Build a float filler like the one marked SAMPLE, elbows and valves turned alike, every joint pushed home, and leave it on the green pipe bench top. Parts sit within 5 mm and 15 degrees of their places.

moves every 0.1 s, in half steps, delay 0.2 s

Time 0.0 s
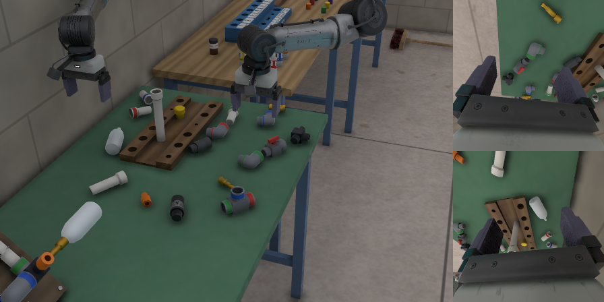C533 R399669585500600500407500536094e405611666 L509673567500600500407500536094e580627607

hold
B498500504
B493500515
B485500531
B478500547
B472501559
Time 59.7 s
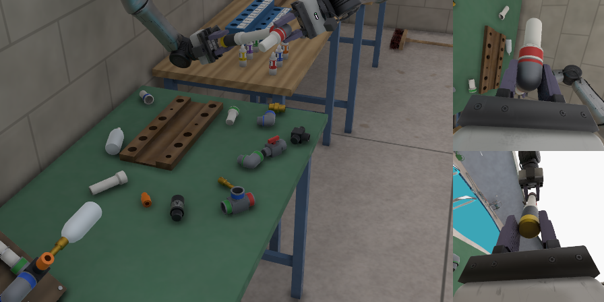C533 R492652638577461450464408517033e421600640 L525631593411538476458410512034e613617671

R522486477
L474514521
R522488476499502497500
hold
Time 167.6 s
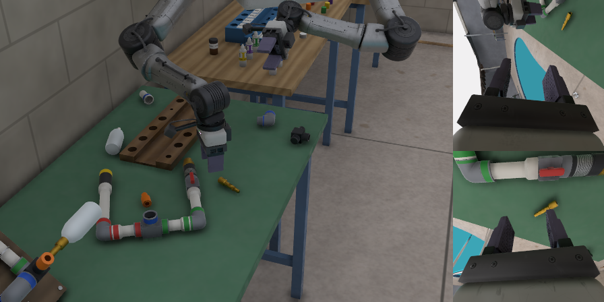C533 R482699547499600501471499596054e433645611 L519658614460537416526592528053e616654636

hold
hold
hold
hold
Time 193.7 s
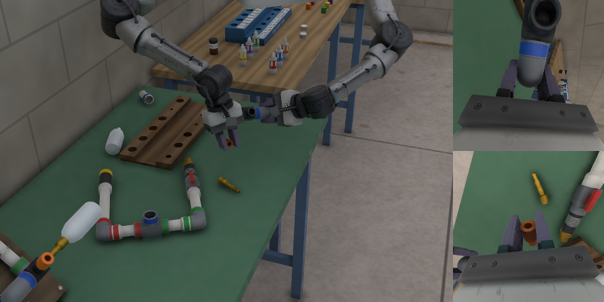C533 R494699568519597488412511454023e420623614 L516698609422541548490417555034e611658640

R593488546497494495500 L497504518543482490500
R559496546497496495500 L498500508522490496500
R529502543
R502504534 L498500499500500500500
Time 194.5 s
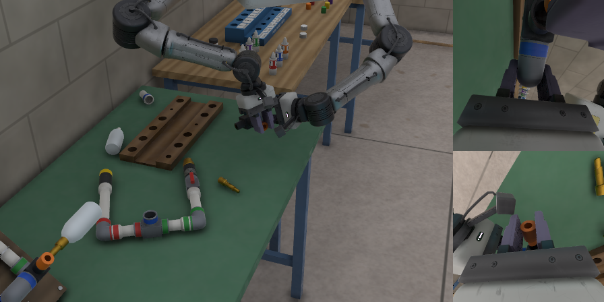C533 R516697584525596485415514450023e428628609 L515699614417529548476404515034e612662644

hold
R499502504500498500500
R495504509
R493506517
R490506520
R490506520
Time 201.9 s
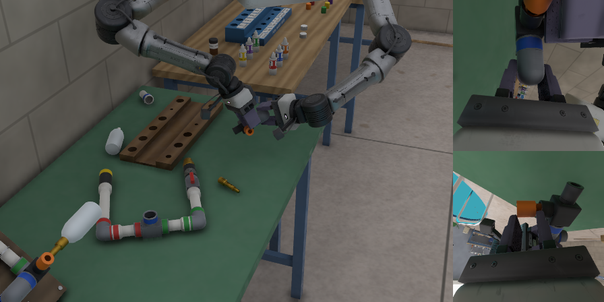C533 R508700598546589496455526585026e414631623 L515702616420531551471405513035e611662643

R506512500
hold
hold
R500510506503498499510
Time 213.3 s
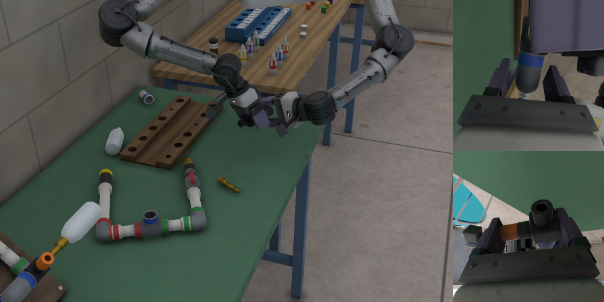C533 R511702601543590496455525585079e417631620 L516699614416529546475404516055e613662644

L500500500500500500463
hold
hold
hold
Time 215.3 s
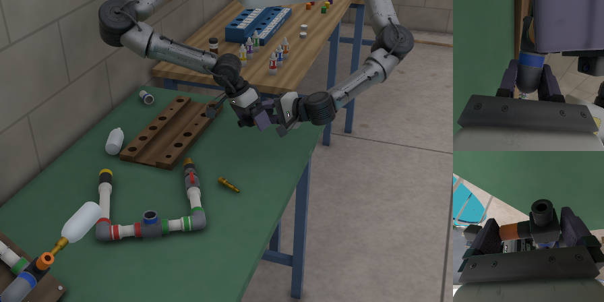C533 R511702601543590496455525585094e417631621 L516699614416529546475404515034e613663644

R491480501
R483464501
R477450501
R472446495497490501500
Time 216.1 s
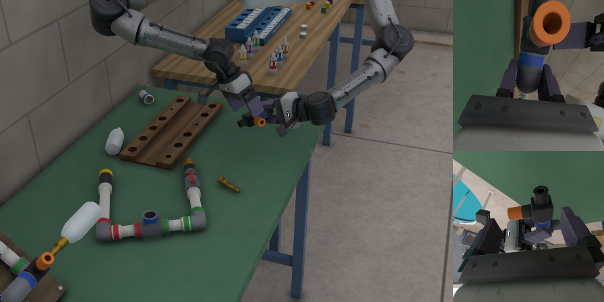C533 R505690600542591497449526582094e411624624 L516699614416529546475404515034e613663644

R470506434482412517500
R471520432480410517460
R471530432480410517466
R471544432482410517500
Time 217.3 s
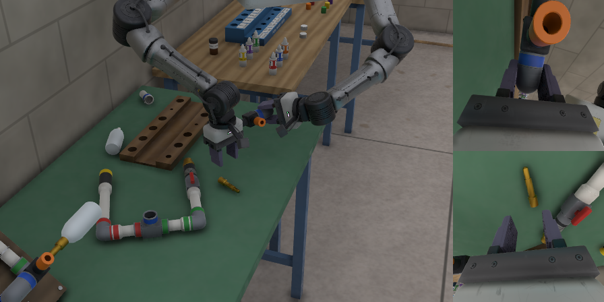C533 R488709563501600502427502432043e429627608 L516699614416529546475404515034e613663644

hold
R502518501
R502536501
R502550501
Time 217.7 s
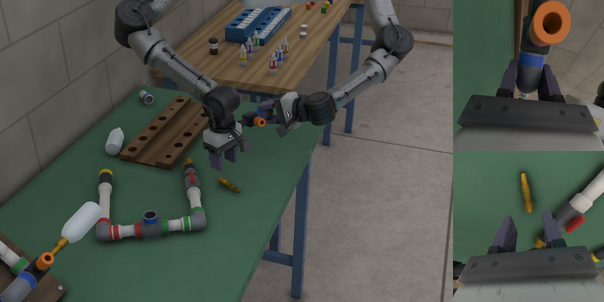C533 R487710562500600500430500428043e430628608 L516699614416529546475404515034e613663644

R502552501
R502546501
R502538501
R500530500e514510494
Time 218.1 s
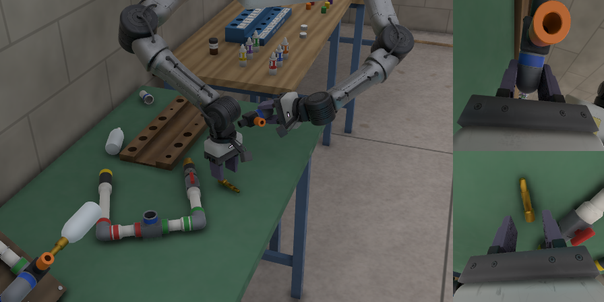C533 R488719562500600500430500428043e433632607 L516699614416529546475404515034e613663644

R500524500499500502460
R499512497499500502460
R500506500500500500460
R500502500
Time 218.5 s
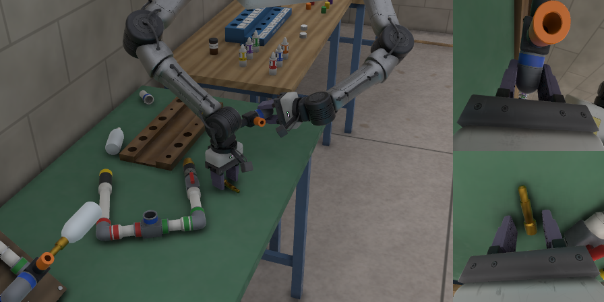C533 R488726562500600500430500428043e436635606 L516699614416529546475404515034e613663644

R500500500500500500462
hold
hold
hold
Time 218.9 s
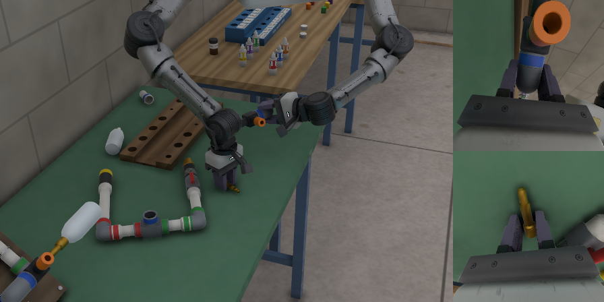C533 R488727562500600500430500428020e436635606 L516699614416529546475404515034e613663644

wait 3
R500488500
R500474500
R500454500500498500500
R497444503501494498500
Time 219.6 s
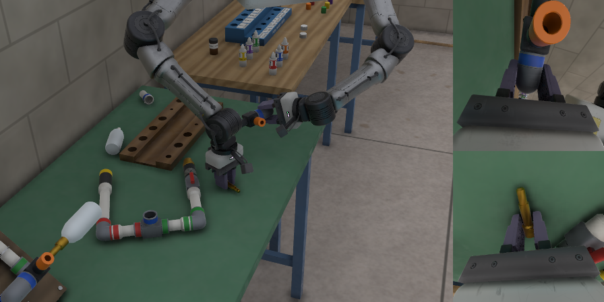C533 R488726562499600500430500428018e436635606 L516699614416529546475404515034e613663644

R495446515504476495500
R492458533509456490500
R489468549515432486500
R485476560518418483500
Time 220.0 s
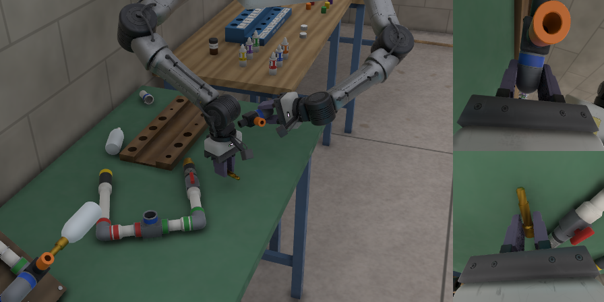C533 R487716563501600501436501424018e431630608 L516699614416529546475404515034e613663644

R482480565518410483500e466478521
R481480567516410482500
R482480565516410482500
R484480564518414483500
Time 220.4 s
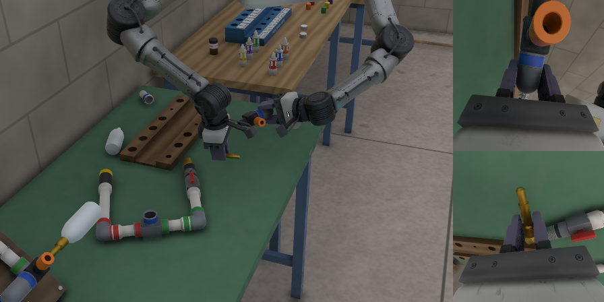C533 R484710575508599514485516402018e424626612 L516699614416529546475404515034e613663644

R498482558515430486500
R512486548509450490500
R523490534506472495500
R523494522
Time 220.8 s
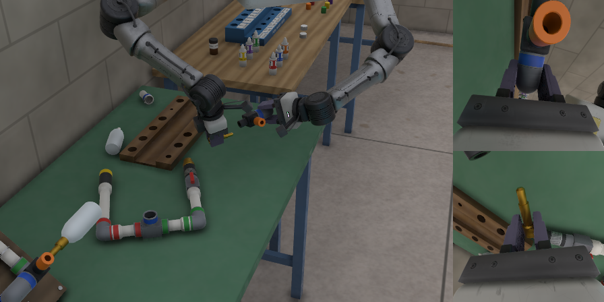C533 R482706588506595530543524413018e419624615 L516699614416529546475404515034e613663644

R516496509
R506500502
hold
hold
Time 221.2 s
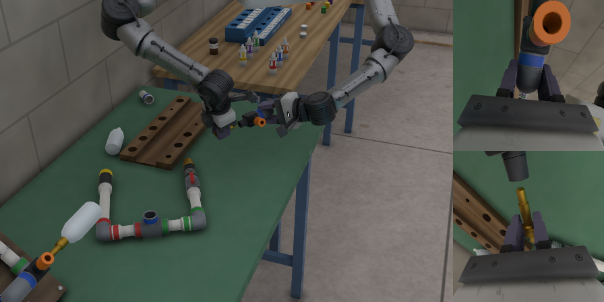C533 R486705593504594533554525420018e420625614 L516699614416529546475404515034e613663644

hold
R504502499500498500500
R511500504
R516498509
R519496512
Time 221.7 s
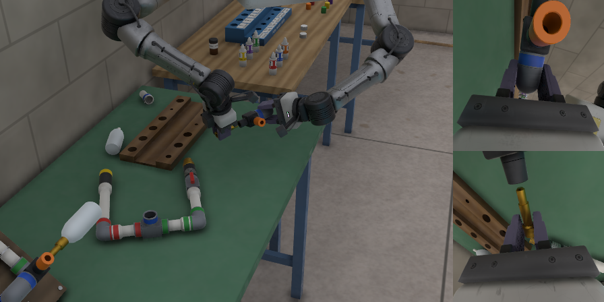C533 R486705593504594533555525420018e421625614 L516699614416529546475404515034e613663644

R519496512
R514498509
R511498506
R507498504501500498500
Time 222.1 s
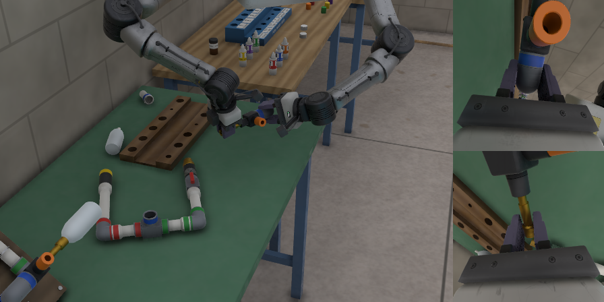C533 R489705595503595532554526420018e422625613 L516699614416529547475404515034e614663644

hold
hold
R509498505e504494495 L491500495
R513498506 L485500493
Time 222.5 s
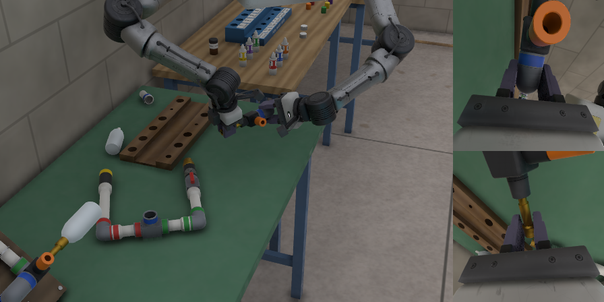C533 R490705595503595532554525420018e422625613 L516699614417529547475404515034e614663644

R516496509 L484500491
R519496512 L482500490
R525496514 L478500489
R526496517 L476500488
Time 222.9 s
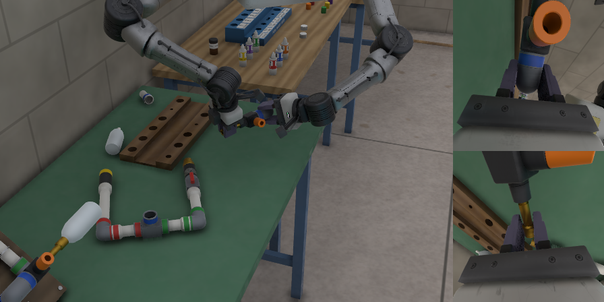C533 R490704595502595531554525420018e423625612 L516700613417529547475404515034e613663644

L476500490
R524496516
hold
hold
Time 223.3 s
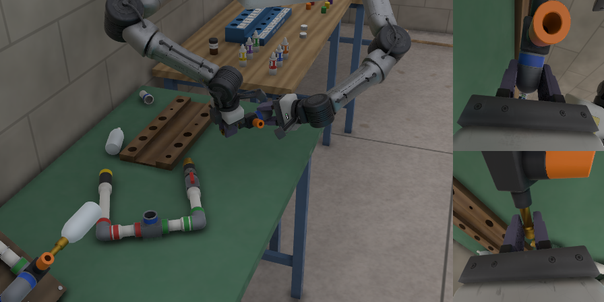C533 R491704596502595531553525419019e423625612 L515700613417529548475404515034e611663643

R516496509 L487498496
R509496505 L492496500
R503498503 L497496503
R496500499 L503498505
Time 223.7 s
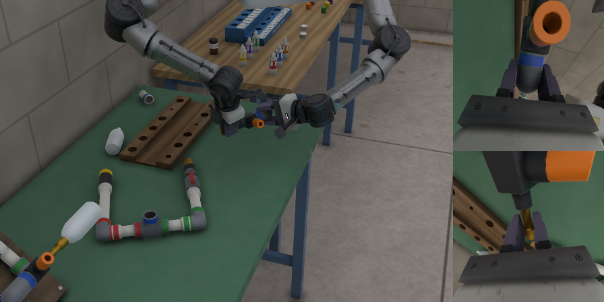C533 R491704596502595531554525420018e423625612 L515700613417529547475404515034e611663643

L505500506
hold
hold
hold
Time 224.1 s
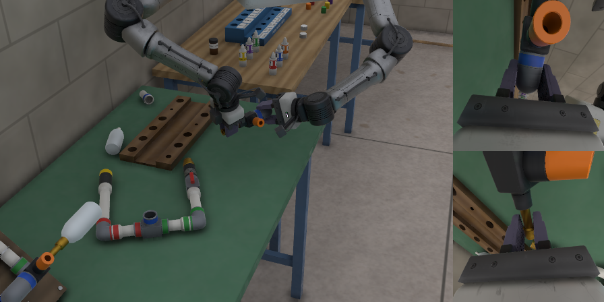C533 R491704596504594533555525420018e423625612 L515699613416529546475404515034e612663644

R495500496499500502519
hold
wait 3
R499500497
hold
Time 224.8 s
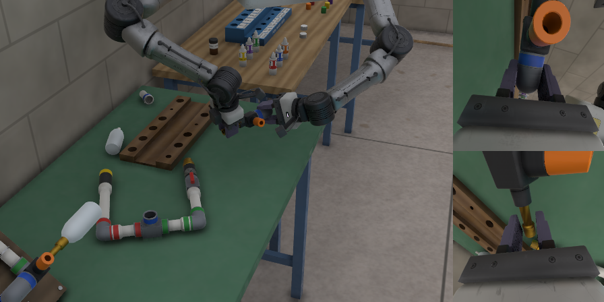C533 R491704596504594533555525420029e423625612 L515700614416529546475404515034e613663644

hold
R499496497
R499486496
R499472491
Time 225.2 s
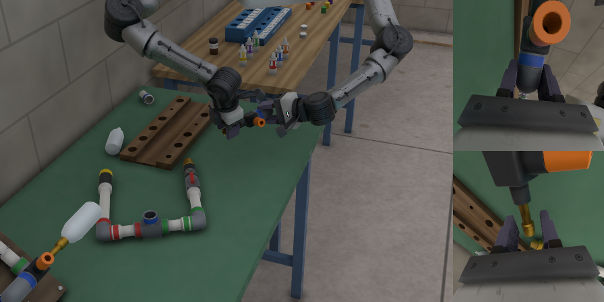C533 R491704596504594533555525420037e423625612 L516700614416529546475404515034e613663644

R498456485
R497454482
R498464487
R498478493
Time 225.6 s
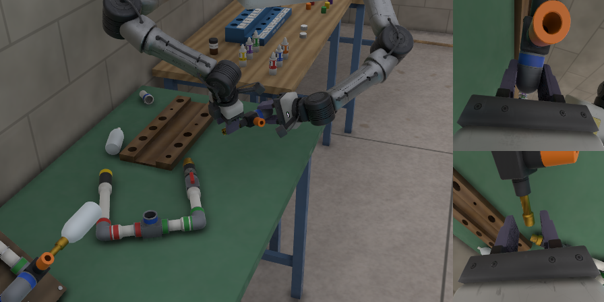C533 R490698593504595532555525420037e422623613 L516700614416529546475404515034e613663644

hold
hold
hold
B500500505
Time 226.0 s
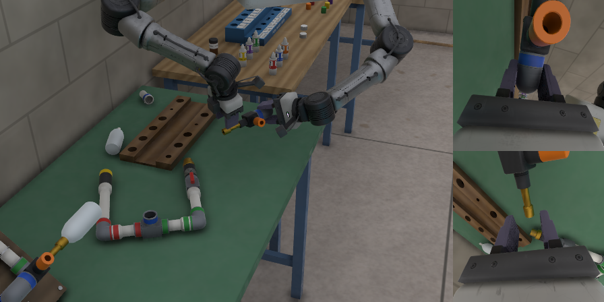C533 R490694592504594533555525420037e421621613 L515700614416529546475404515034e613663644

B500500520
B500500538
R504500499 B500499550
B501499550
B501500540
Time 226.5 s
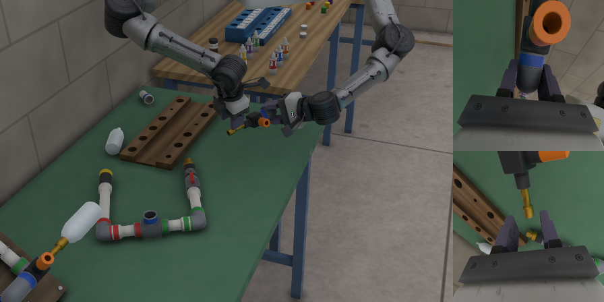C533 R496694590502594533559526423037e426621607 L520699613414529542474404514034e616663648

B500500521
hold
hold
hold
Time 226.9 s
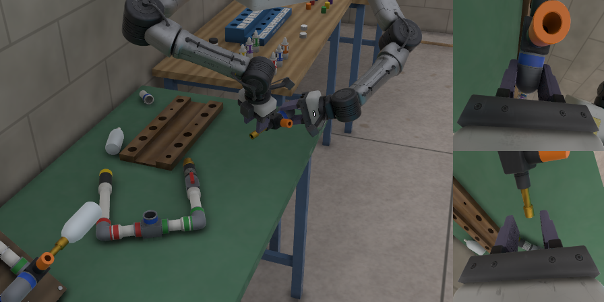C533 R510694586498594533567525431037e438621595 L532699611410529532473404511034e623663658

hold
hold
hold
hold
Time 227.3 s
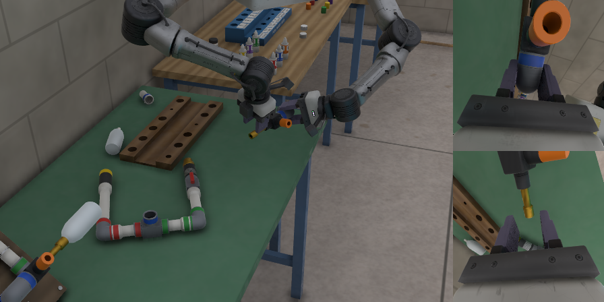C533 R510694586498594533567525430037e438621595 L531699611410529532473404511034e622663657

hold
R477496505502512507522
R450490514503526516500
R411484522506546529500
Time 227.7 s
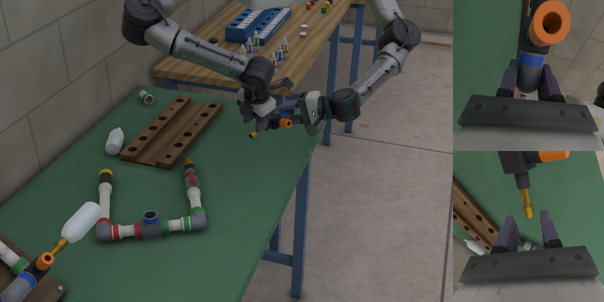C533 R509694586498594533567525430037e438621595 L531700611410529532473404511034e622663657

R384482531507560538500
R365484535507570544500
R363490537509572545500
R363496537509572545500
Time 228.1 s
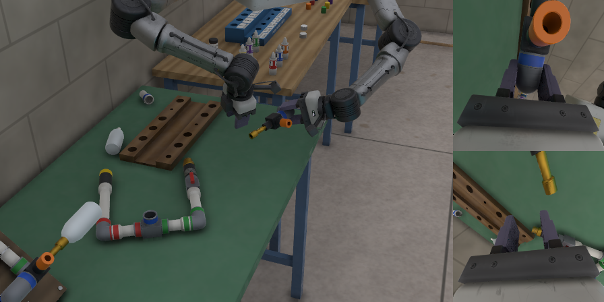C533 R494691590492592537539538416037e428617602 L531700611410529532473404511034e622663657

R363502537508574547500
R363510537508574547500
R367516538509572545500
R367522536509570545500
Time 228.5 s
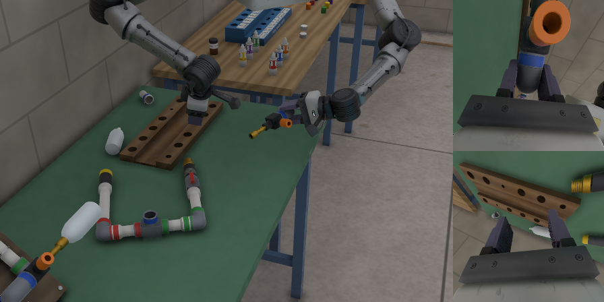C533 R465690598485586549479545413059e412613617 L531700611410529532473404511034e622663657

R370528535509570545500
R372534533507570544500
R374540534507568544500
R376546534508566542500
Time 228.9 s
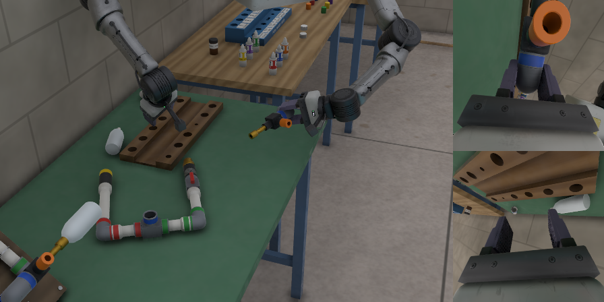C533 R438694605488578561427535441059e404609629 L531700612410529532473404511034e622663657

R385548531506562540500
R411538522505548531500
R439528514504534522500
R470514507501516511500
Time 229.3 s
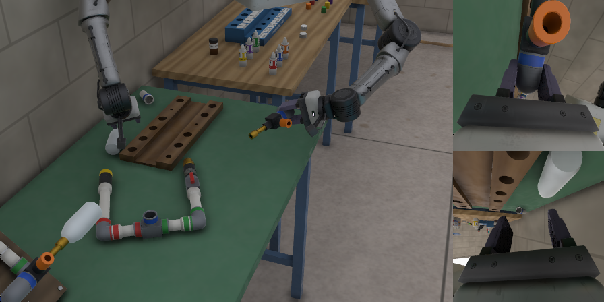C533 R412703612497572569402510485059e403608632 L531700612410529532473404511034e622663657

R491506501
L500500500
R501500498500500500500
hold
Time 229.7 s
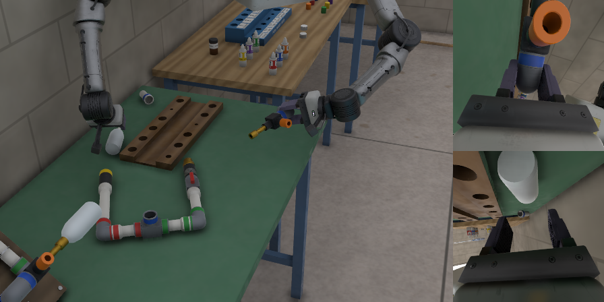C533 R404707614500571571400500500059e403610631 L531700612410529532473404511034e622663657

R500502500
R501516504
R501532509
R502544513
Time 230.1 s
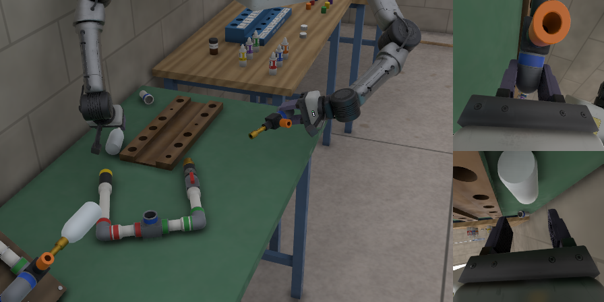C533 R404707614500571571400500501059e403610631 L531700612410529532473404511034e622663657

R500550515
R500546515
R500536513
R500526508
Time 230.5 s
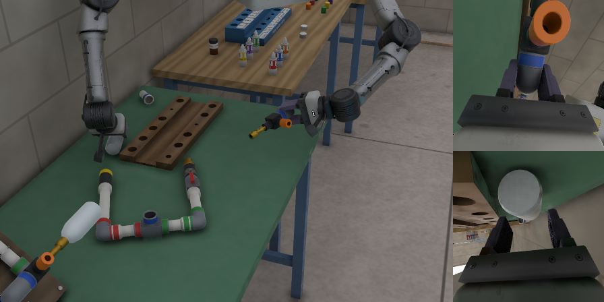C533 R404716617501571571400500501059e406614628 L531700612410529532473404511034e622663657

R500522506499500502460e509512484
R499514504499500502460
R500506500500500500460
hold
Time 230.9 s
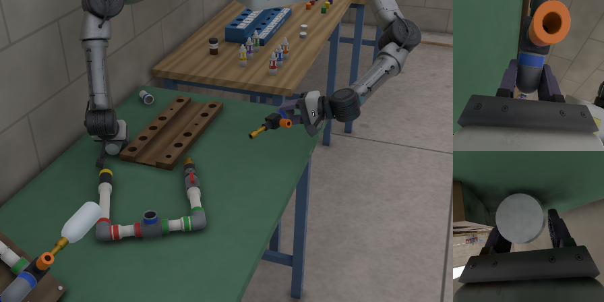C533 R404722619500571571400499500059e408617625 L531700612410529532473404511034e622663657

R500500500500500500460
R501500498498500499490
R501500498500500500490
R500500500500500500490
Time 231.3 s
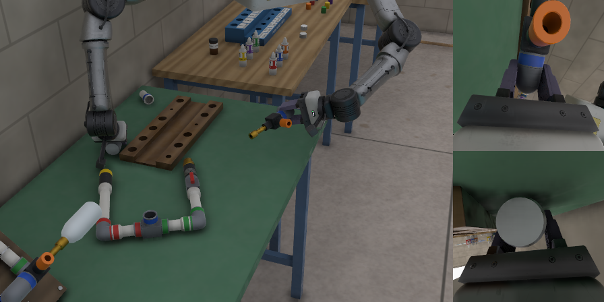C533 R404722619500571571400500501044e408618624 L531700612410529532473404511034e622663657

hold
hold
hold
hold
hold
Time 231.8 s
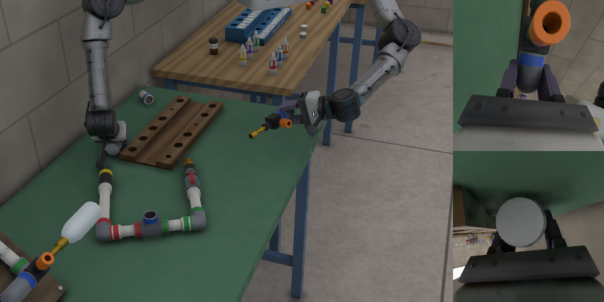C533 R404722619500571571400500501044e408617624 L531700612410529532473404511034e622663657

R500488500 L501500504
R500474500 L500500508497502501500
R503456499500502500500 L499502516495504503500
R509444499500504500500 L500502521491506501500
R539444489499516502500 L499502529489508503500
R575454482501528504500 L500502534488508505500
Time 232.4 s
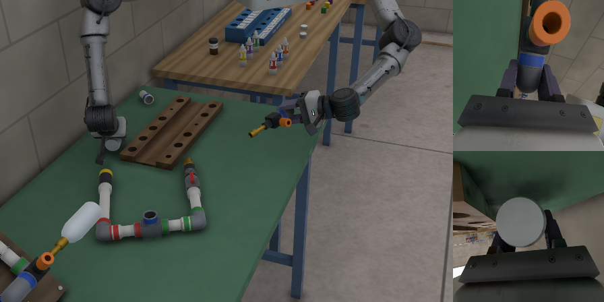C533 R404718619500571571400500501044e406614627 L531700613410529533474404513034e623664658

R613464468501542504500 L501504542488510505500
R637472463501550504500 L503504545486512504500
R647476458500556506500 L499504544486512506500
R647478458500556506500 L499504537486510504500e513502512
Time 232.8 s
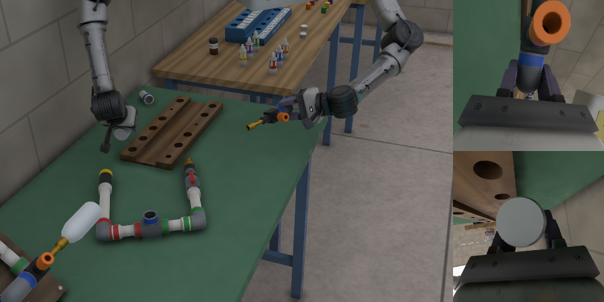C533 R418708615511571569402497519044e403610632 L531700620411530535477405522034e626666661

R650476457500556506500 L499502531489508503500e512500510
R648476456500556506500 L501502523491506503500e510500507
R648478456500556506500 L501502517495504503500
R642478461501554504500 L500502513495504503500
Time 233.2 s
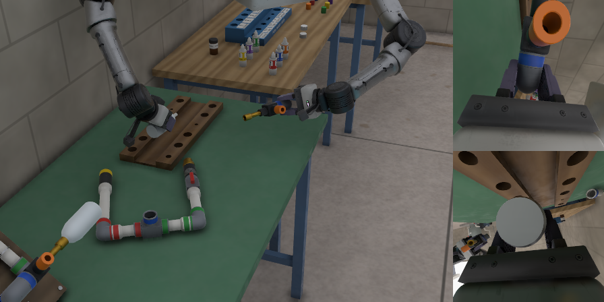C533 R448703607533572561416492554044e405611628 L531701628413532539481407533034e629666664

R628482473499544504500 L500500506497502501500
R604490491499532502500
R572496506499518502500
R538500512500508500500
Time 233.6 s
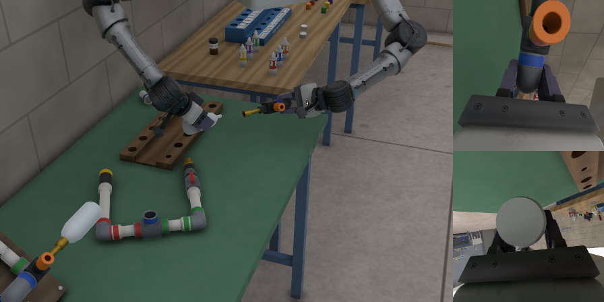C533 R476698599549574546441489580044e408613623 L531702631414532540483408536034e630667665

R517502507
hold
hold
R500500500
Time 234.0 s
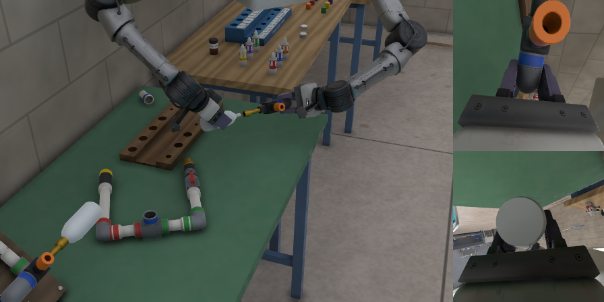C533 R487698601552574542448489585044e410614620 L531702631414532540483408536034e630667665

R499500502
R503502505
R506506506
R513506511
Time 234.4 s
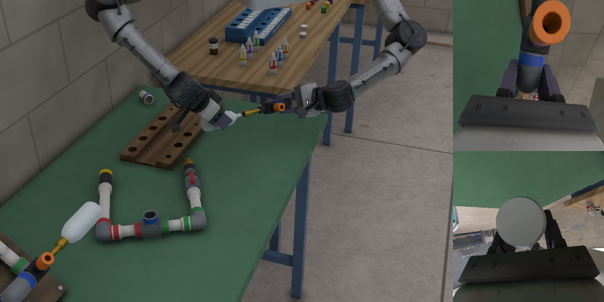C533 R487698601552574542448489585044e410614620 L531702631414532540483408536034e630667665

R519502512
R521500513
R520500510
R514500509
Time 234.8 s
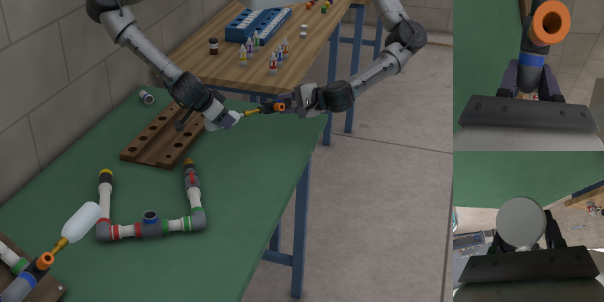C533 R490699603552575542448489585044e411615619 L531702631414532540483408536034e630667665

hold
hold
hold
R506500502500496500500
R508498502500494500500e508496488
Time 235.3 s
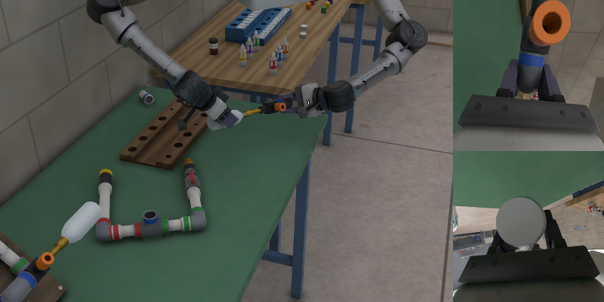C533 R491699604552575541448489585044e411615619 L531702631414532540483408536034e630667665

R511498506 L489498494
R516498509 L484496491
R519500512 L480498490
R522500515 L476496488
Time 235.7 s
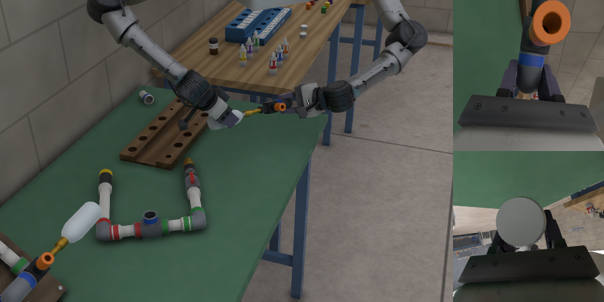C533 R492699604550576542446489584044e412614618 L531702631414532540483408536034e630667665

R528500517 L473494485
R531502520 L469492484
R531502520
R531502522 L470492489
